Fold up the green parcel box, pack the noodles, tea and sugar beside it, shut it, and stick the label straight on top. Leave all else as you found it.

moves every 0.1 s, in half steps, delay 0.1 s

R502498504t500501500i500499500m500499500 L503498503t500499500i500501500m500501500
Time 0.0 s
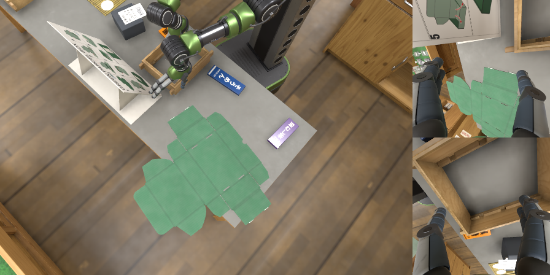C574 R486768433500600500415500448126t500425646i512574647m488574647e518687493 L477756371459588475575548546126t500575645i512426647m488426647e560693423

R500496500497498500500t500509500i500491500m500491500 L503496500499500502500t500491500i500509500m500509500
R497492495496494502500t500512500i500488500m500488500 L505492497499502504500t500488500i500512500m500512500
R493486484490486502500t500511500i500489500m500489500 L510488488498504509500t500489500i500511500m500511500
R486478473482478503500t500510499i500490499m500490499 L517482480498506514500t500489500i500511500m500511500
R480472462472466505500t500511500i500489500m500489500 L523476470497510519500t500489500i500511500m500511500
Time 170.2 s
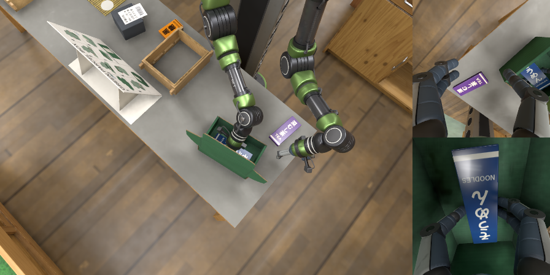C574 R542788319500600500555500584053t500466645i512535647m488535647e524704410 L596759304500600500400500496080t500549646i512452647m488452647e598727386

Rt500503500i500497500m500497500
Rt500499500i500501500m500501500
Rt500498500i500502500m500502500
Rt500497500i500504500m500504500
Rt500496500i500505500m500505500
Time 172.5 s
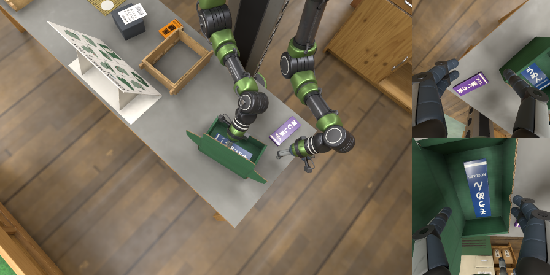C574 R541760322506600496561500579123t500429646i512570647m488568647e520712419 L596759304500600500400500496080t500549646i512452647m488452647e598727386

R475446539491532477500
R473450540490534475500t500498500
R473450540488536474500m500501500 L496498505498502499500
R471452541488538474500 L484496513492512494500
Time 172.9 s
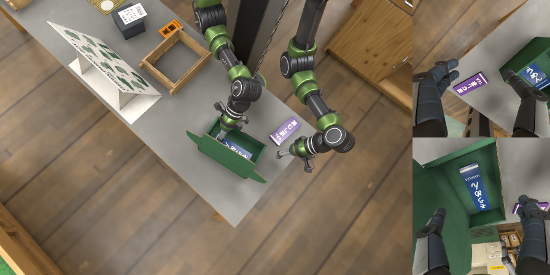C574 R537752327517598488574495567126t500425645i512573647m488573646e516717426 L596759304500600500400500496080t500549646i512452647m488452647e598727386

R469454539486538473500 L465494525483526486500
R468456541486540473500 L434492546467552474500
R465456541485542471500 L410490565455578464500
R461458543485544471500 L400486578447600455500
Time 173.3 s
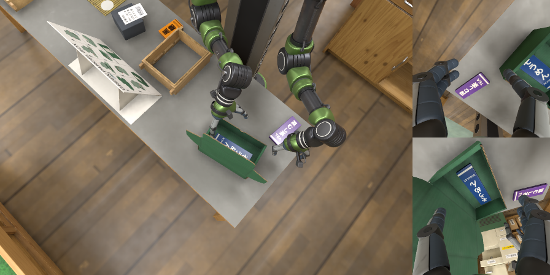C574 R533746332526594478584489554126t500425646i512573647m488573646e513721431 L591759307507599489401509512081t500549646i512452647m488452647e596729391

R461460543485544469500 L400486583442616451500
R458464543485546469500 L412488582446626449500
R458466540483548467500 L424494577451632450500
R457470542483550467500 L435498570458634451500
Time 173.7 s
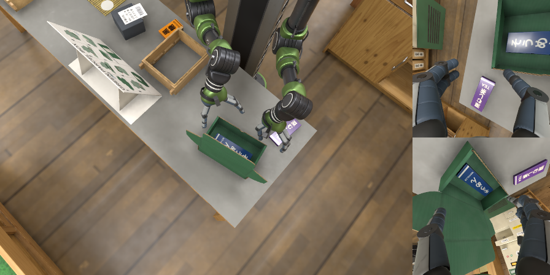C574 R527740338534587463592478534126t500425646i512573647m488573646e509725439 L576757318515587453430542557081t500549646i512452647m488452647e593731411

R453474539483552467500 L441504566465636452500
R452476541482554466500 L445508561471640451500
R449480541482554466500 L449510557476640451500
R448482540482554466500 L450514552483642449500
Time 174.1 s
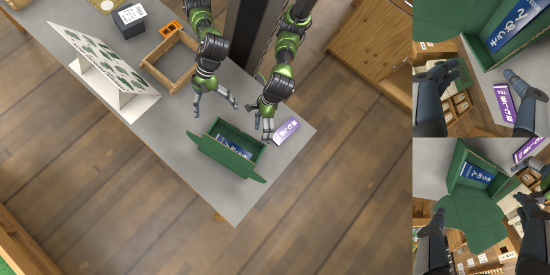C574 R520735344536574443592461507126t500425646i512573647m488573646e505729451 L565757328490574433504567574081t500549646i512452647m488452647e600729430

R448486540482556466500 L453514549487642447500
R446488538482556466500 L451516545494640445500
R448492537480556468500 L451516542500640442500
R448494537480556468500 L451516539505638439500
